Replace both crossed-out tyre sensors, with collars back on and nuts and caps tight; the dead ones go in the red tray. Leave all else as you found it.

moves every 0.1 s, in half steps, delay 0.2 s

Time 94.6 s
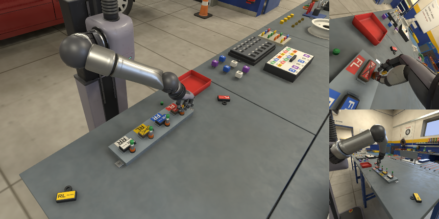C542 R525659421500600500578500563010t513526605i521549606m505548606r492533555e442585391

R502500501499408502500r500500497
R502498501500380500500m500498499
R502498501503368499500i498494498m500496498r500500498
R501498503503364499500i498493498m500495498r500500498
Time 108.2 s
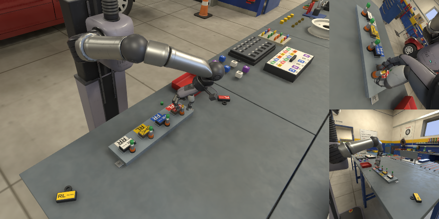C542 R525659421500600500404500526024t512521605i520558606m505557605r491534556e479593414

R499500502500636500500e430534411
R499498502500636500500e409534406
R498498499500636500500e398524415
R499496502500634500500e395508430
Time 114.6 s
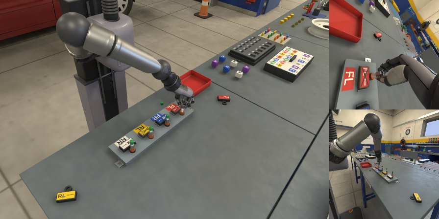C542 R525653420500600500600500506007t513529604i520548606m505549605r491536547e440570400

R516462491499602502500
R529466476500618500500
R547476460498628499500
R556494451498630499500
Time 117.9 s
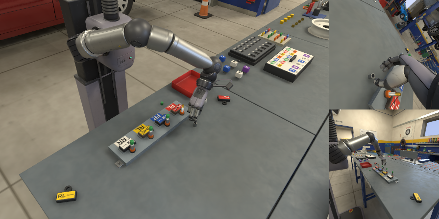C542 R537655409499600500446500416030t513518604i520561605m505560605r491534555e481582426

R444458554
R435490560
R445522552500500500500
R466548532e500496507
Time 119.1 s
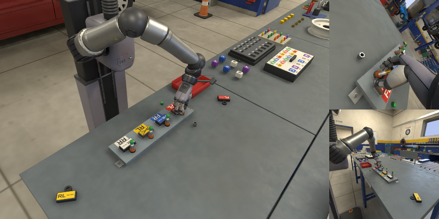C542 R525663421499600500446500416030t513518604i520561605m505560605r491534555e478576427

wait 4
R497498501
hold
hold
R500498500
hold
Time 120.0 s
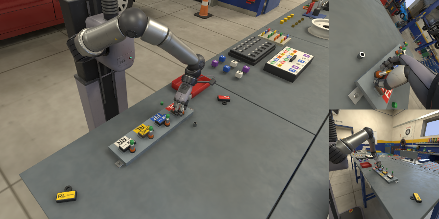C542 R525663421500600500446500416030t513518604i520561605m505560605r491534555e478576427

hold
Rt500504500i500495500m500495500
hold
Rt500504500i500495500m500495500
Rt500503500i500495500m500495500
Rt500503500i500495500m500495500
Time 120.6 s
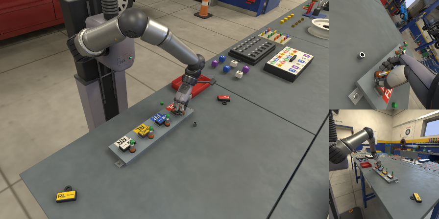C542 R525663421500600500446500416021t513522604i520556605m505555605r491534555e478576427

Rt500503500i500495500m500495500
Rt500503500i500495500m500495500
Rt500504500i500495500m500495500
Rt500499500i500495500m500499500
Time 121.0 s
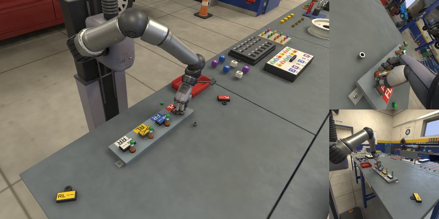C542 R525663421500600500446500416014t513524604i520551605m505550606r491534555e478576427

Rt500503499i500499499m500498499
Rt500508498i499497499m500497498r500500498
Rt500506499i499499499
R501490503t500506499i499498499r500500498
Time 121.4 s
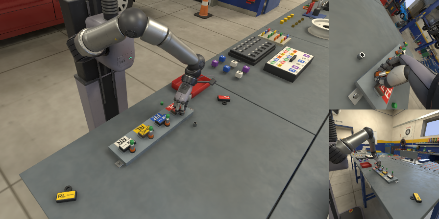C542 R525663421500600500446500416012t513525604i520549606m505549605r491534554e478576427

R499474502i499497499r500500498
R499456502r500500498
R499446502r500500498
R500440500r500501498
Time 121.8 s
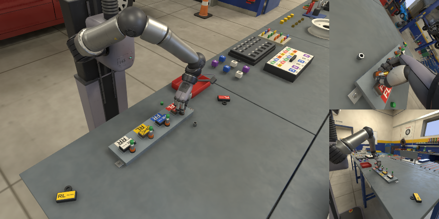C542 R525658421500600500446500416012t513525604i520549606m506549605r491534552e477574427

R499440497
R502444479t501506499
R507456451r500500499
R512474423t501507498
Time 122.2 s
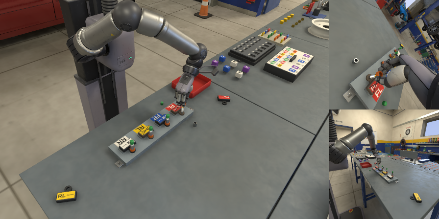C542 R525649420500600500446500416012t513525605i520549606m506549605r491535550e473570426

R515498401i500496499
R515522404m500497499
R512548426e514536476
R506566456t500507498e519536486
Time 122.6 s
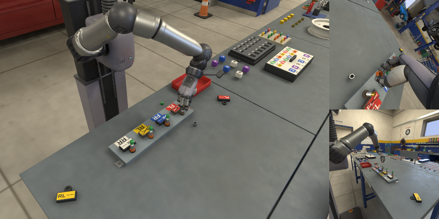C542 R527647404499600500446500416011t513525604i520549606m506549605r491535549e471572421

R502574479m499496498r500501499
R499574494
R500570500
R501560503
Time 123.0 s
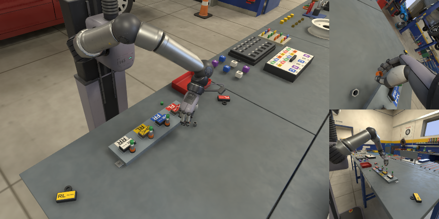C542 R528661398499600500446500416010t513526604i520549606m505549605r491536549e475579418

R501546503
R499528502
R499514502
hold
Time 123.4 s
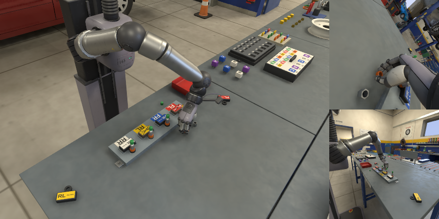C542 R528669398499600500446500416010t513526604i520549606m505549605r491536548e478584418

hold
Rt500505499m500497499
R499500502500498500500t500502500i500499500m500499500
Rt500499500i500501500m500501500
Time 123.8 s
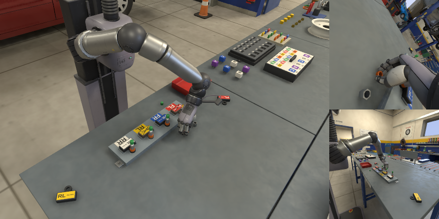C542 R528669398500600500446500416010t513526604i520549606m505549605r491536548e478584418

R499496502500500500500t500498500i500502500m500502500
R499478502500502500500t500497500i500504500m500503500
R499456502t500496500i500505500m500504500
R499436502500504500500t500489500i500514500m500513500r500499503
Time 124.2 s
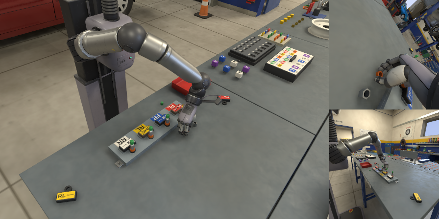C542 R528669398500600500446500416015t513523604i520551606m505551605r491536548e477584418

R501426503500506500500t500482500i500520500m500520500r500499504
R498418506500510500500t500481500i499521500m500522500r500499504
R496418517500510500500t499488500r500499504
R486426541500510500500r500499503
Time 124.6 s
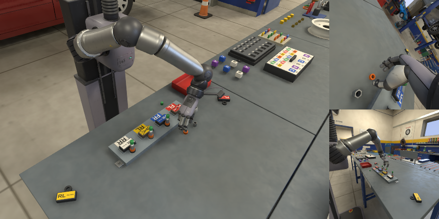C542 R528657399500600500443500418050t513507605i520570606m505570606r491535552e474578418

R480440569500510500500
R472462595500512500500r500500501e488458538
R467484608500512500500
R466508606500510500500
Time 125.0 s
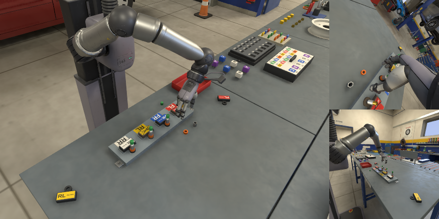C542 R524645411500600500437500422062t512502605i520576606m505577605r491534555e471571422

R471528589500510500500
R482548558500508500500
R492562529502508501500
R499570509
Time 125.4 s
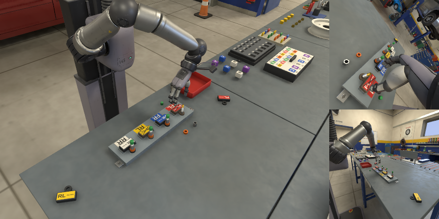C542 R520649424500600500434500425062t512502605i520576606m505577605r491534555e472569428

R499568502
R500554500
R499538502
R500520500
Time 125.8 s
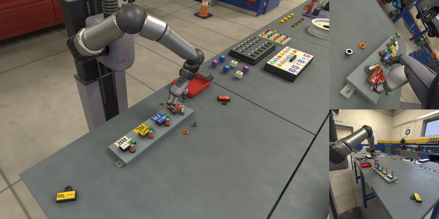C542 R520661425500600500432500427062t512502605i520576606m505577605r491534555e477574427

hold
hold
R499500502m501500500
hold
Rt500503500i500502500
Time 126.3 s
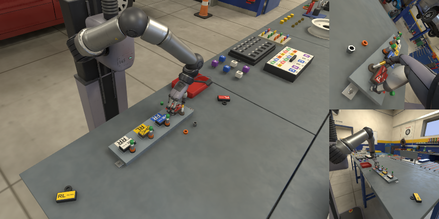C542 R520664425500600500432500427062t512503605i520578606m506577605r491534555e478576427

Rt500504500
hold
Rt501500500i500501500
Rt500504500i500499500m500497500
Rt500506500i500497500m500496500r500500498
R500496500
R500482500t501507500i500497500m500496500r500500498
R500466500t501507500i500496500m500495500r500500498
R499454502t500507500i500496500m500494500r500500498
R499446502t500509499i500495500m500493499r500500498
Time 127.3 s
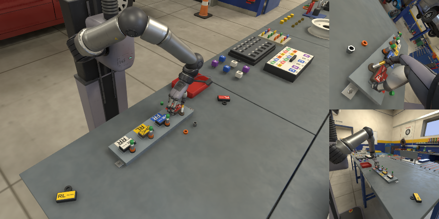C542 R520662425500600500432500427054t513508605i520576606m506575605r491534553e477574427

R499444502t500510499i500495500r500500498e482472509
R499444502t500511499i500495500m500493499r500500498
R501444506500498500500t500512499r500500498
R504444512499492502500m499493499r500501498
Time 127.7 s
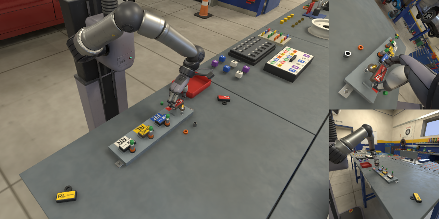C542 R520652425500600500432500427052t513509605i520574606m506573605r491534550e474570428

R510450536500464500500
R516460565500436500500
R525474595500414500500m500493499r500501499
R530486615500406500500
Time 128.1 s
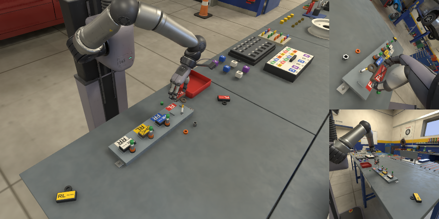C542 R521643430500600501446500416052t512509605i520573605m505573605r491535548e470565431

R533494625500404500500
R534500627500404500500e507492546
R531510621500404500500
R527524609500404500500e519514511
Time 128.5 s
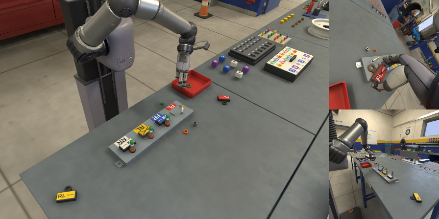C542 R526642448500600500494500400052t512509605i520573605m505573605r491536548e471563438

R519544578501406498500e519524484
R513560548503410499500
R505564521503426499500
R500558507502448501500
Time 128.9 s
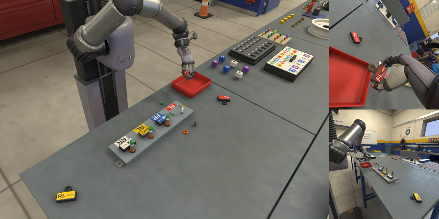C542 R531648466500600499555500417052t512509605i520573605m505573605r491536548e474566438

R498538503500472500500
R499518502
hold
hold
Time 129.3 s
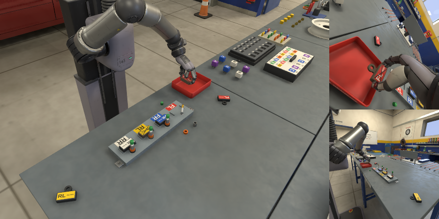C542 R531656467500600500573500432052t512509605i520573605m505573605r491536548e475568436

hold
hold
R497514501
R493530503
R493548503
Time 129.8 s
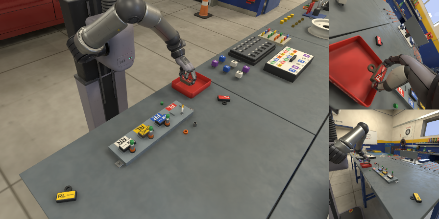C542 R531657467500600500573500432052t512509605i520573605m505573605r491536548e475568436

R499552502e527530504
R500546500e526534494
R500534500e521532488
R499520502
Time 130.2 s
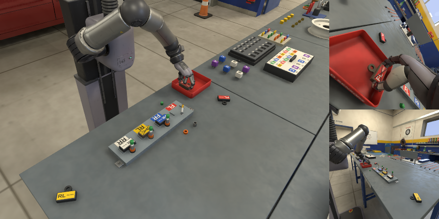C542 R531665468500600500573500432052t512509605i520573605m505573605r491536548e479573436

R499508502
hold
hold
Rt500506500i500498500m500496500e501506491
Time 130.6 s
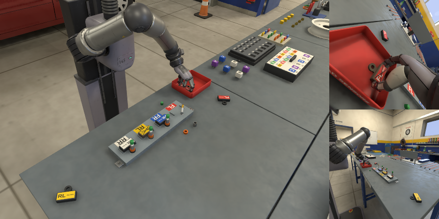C542 R531667468500600500573500432051t512509605i520573605m505573605r491536548e481575435

R500502500500498500500t499500500i500499500m500499500
Rt500498500i500502500m500502500e504516481
R499500502500500500500t500497500i500503500m500503500
Rt500497500i500504500m500504500
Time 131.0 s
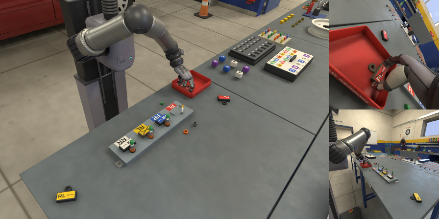C542 R531668468500600500574500433055t512507605i520575605m505574605r491536548e481576434

R500496500500500500500t500491500i500508500m500507500r500499502
R500478500t500491500i500505500r500499504
R500458500r500499505
R500438500500498500500r500499505
